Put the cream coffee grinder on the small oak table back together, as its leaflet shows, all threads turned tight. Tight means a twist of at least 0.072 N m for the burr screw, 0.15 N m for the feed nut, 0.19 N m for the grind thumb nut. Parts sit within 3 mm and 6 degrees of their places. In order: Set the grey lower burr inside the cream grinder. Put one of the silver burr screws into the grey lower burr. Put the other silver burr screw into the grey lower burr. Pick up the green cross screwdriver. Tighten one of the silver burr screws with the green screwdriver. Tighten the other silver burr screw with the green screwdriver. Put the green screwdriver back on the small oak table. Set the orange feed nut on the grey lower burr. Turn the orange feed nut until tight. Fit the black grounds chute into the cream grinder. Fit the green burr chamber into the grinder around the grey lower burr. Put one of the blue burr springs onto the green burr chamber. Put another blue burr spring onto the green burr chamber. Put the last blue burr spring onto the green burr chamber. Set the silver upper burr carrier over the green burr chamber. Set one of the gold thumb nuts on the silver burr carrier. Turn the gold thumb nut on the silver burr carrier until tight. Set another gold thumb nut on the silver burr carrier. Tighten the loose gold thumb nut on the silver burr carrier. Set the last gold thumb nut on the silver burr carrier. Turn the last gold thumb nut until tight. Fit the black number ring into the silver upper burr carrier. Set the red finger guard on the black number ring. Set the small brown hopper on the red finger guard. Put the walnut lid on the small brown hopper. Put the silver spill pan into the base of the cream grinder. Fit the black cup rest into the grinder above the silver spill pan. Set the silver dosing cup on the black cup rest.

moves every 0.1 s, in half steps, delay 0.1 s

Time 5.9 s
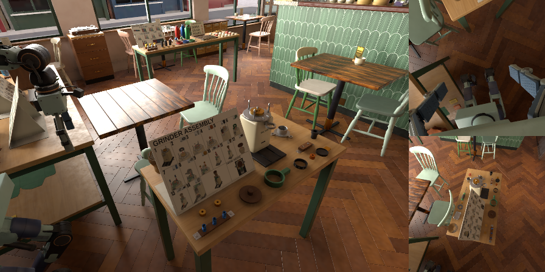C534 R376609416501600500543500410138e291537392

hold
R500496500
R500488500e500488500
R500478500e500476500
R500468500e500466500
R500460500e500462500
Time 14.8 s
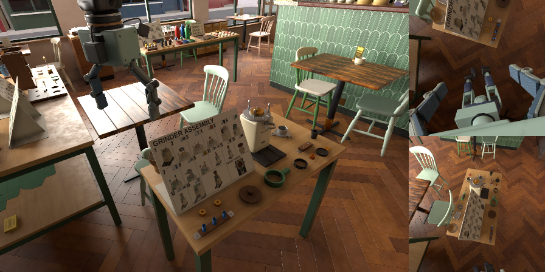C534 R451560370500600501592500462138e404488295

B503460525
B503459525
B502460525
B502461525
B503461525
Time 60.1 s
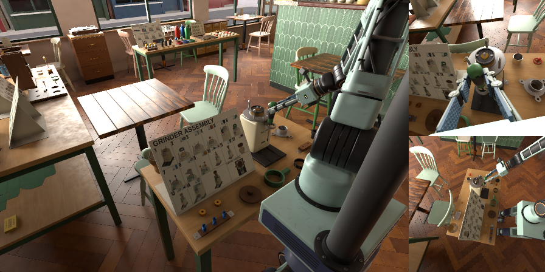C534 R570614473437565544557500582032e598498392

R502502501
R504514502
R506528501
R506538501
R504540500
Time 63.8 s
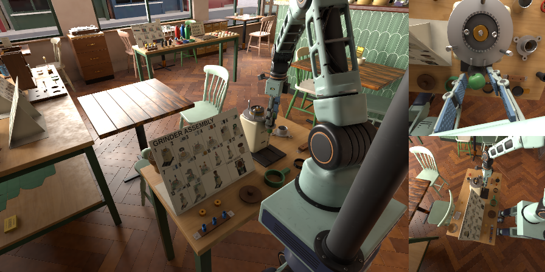C534 R567627475500600500557500582051e562502406

R500500500500500500460
R500500500500500500467
hold
hold
hold
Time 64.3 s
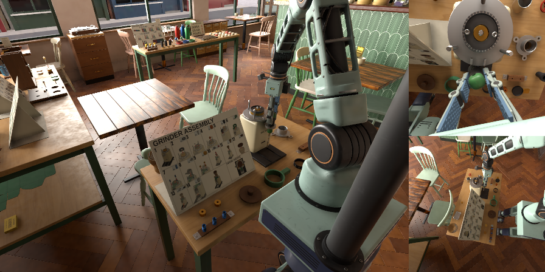C534 R567627475500600500557500582033e562502406

R501484498
R502462496501496503500
R503434495501480503500
R501416498502460501500
R500406500500438500500
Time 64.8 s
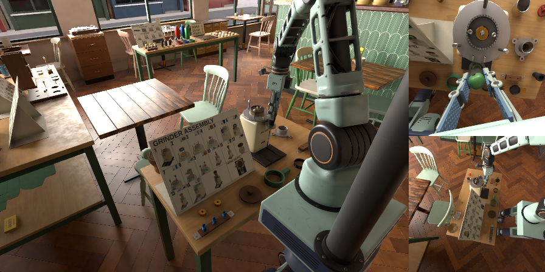C534 R568619474499600501552500585033e564499401

R502406501500424500500
R503410499500420500500
R501408498498420499500
R500408500498420499500
R500410504500420500500
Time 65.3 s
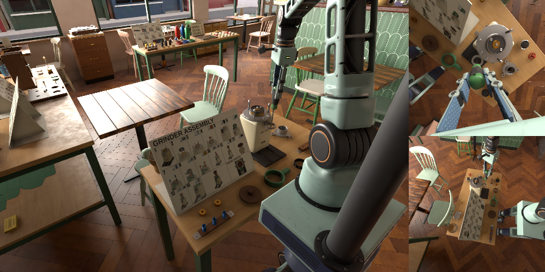C534 R568593474499600501486499599032e569493391

R490424522500420500500
R483440541500422500500
R481470549500438500500
R485494540500458500500
R492502523502478501500
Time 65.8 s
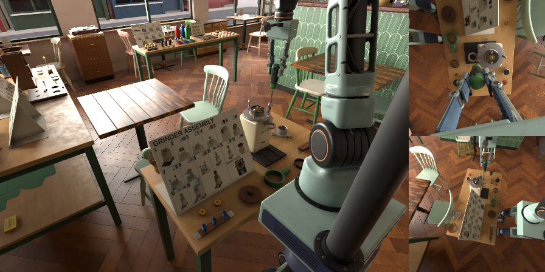C534 R565574481499600500424499565032e570495394

hold
hold
hold
R493496510501500498500
R488492523502502496500
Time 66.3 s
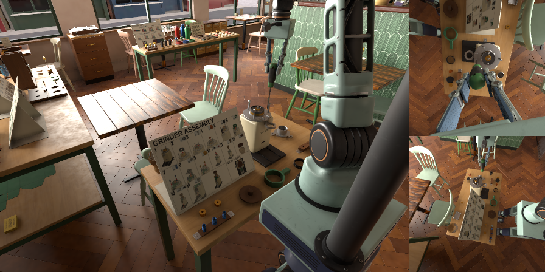C534 R564575484499600501418499557032e570496396

R482496547501504498500
R480502562502504501500
R485516549502504501500
R491522525
R496514507503502499500
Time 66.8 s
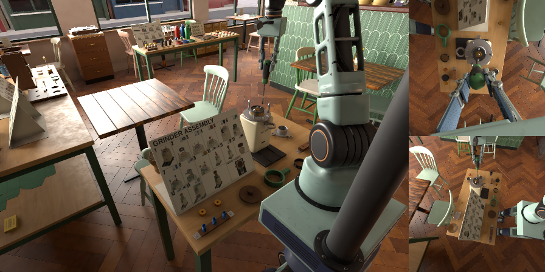C534 R560575495500600501420499560032e568502407

hold
hold
hold
R500502500
R500506500
R500510500
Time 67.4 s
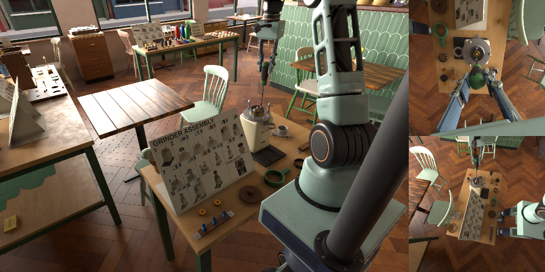C534 R559577496500600502420499561032e567502407

R500512500500504500500
R500510500500520500500
R500506500500542500500
R500504500500570500500
R500504500500592500500
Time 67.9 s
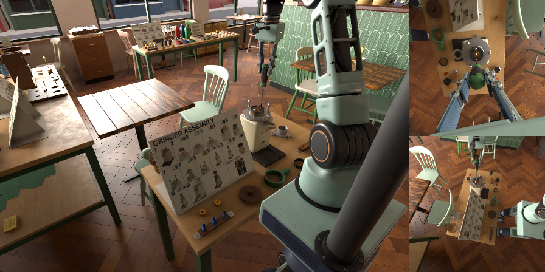C534 R559579496500600502432499573032e567503408

R499504502500604500500
R499502502499606502500
R499502502499606502500
R500502500500604500500
R500502500500604500500e477504501
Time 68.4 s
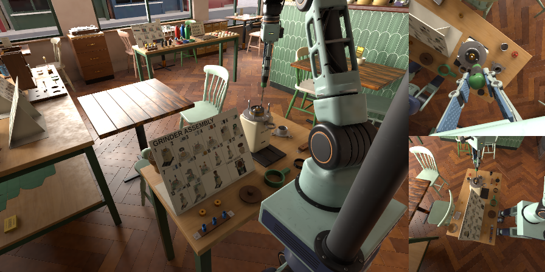C534 R559579496501600500520499598032e562504408

R500502500500606500500
R500502500500606500500
R500502500500606500500
R500502500500606500500
R499502502500604500500
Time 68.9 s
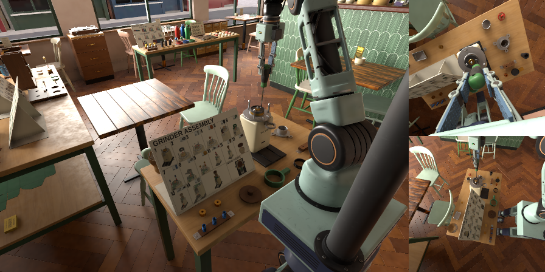C534 R559580496500600500594500535032e557505409

R500502500500606500500
R500502500500606500500
R500502500500606500500
R500502500500604500500
R500504500500606500500
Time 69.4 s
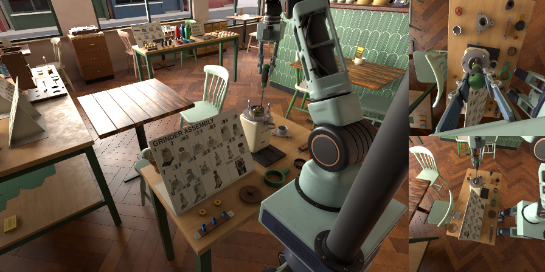C534 R559580496499600500580501440032e553506409

R500504500500606500500e474506497
R498504499500606500500
R497504501500604500500
R497504501500604500500
R499502502500600500500
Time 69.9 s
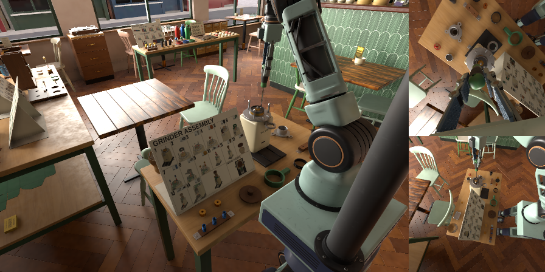C534 R559580496498600501491501400032e547508409

R500502500500580500500
R500502500500556500500
R500494500500528500500
R500486500500506500500
R500486500500480500500
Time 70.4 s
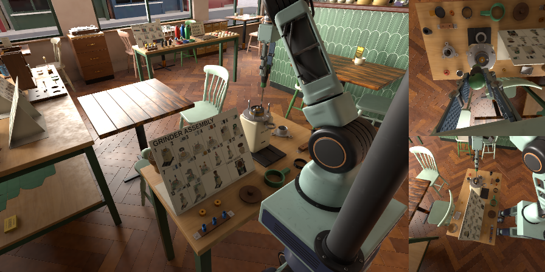C534 R559579496498600502433500426032e543509408

R500494500500456500500
R500500500501430498500
R502500501501408498500
R500498500500398500500
R502498501500394500500e516498504
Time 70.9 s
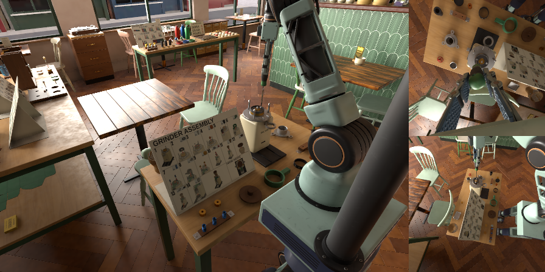C534 R559578496499600501478501403032e547507408

R500500500500396500500
R500500500500396500500
R500500500500394500500
R500500500500394500500
R500498500501394498500
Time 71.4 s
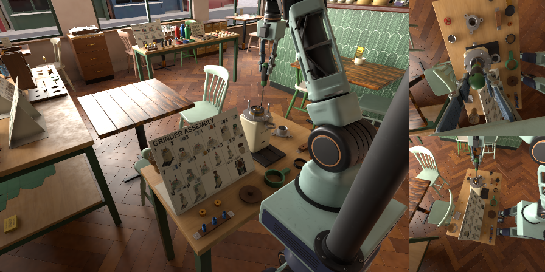C534 R559578496498600500570501429032e552506409

R500498500501396498500
R500500500500396500500
R500500500500394500500
R500500500500396500500
R500500500500396500500
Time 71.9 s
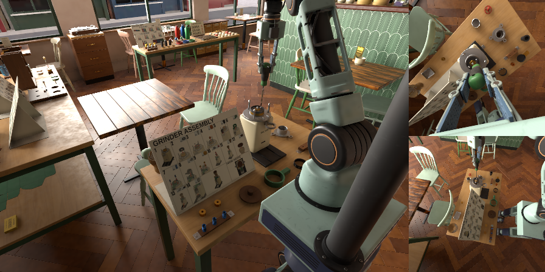C534 R559578496500600500597500522032e557505408

R500500500500396500500
R500500500500396500500
R500498500500394500500
R500498500500396500500
R500500500502396501500
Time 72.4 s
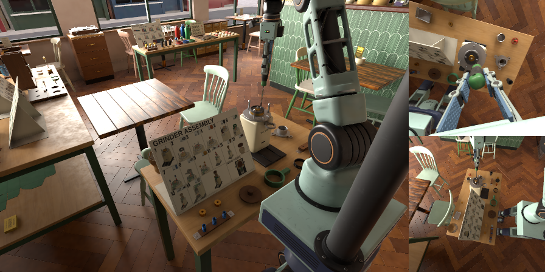C534 R559578496500600500533499594032e562504408

R501500498502394501500
R501500498501394498500e511496497
R500500500500400500500
R499500502500420500500
R502498501500444500500
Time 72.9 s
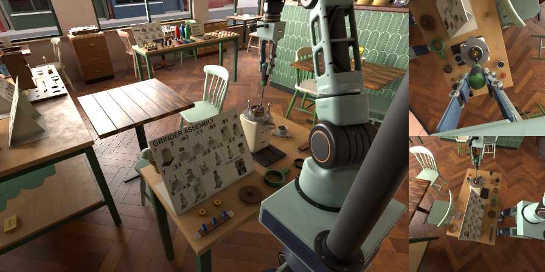C534 R559578496500600502439499579032e566503407

R500498500500470500500
hold
hold
R500502500
R500506500
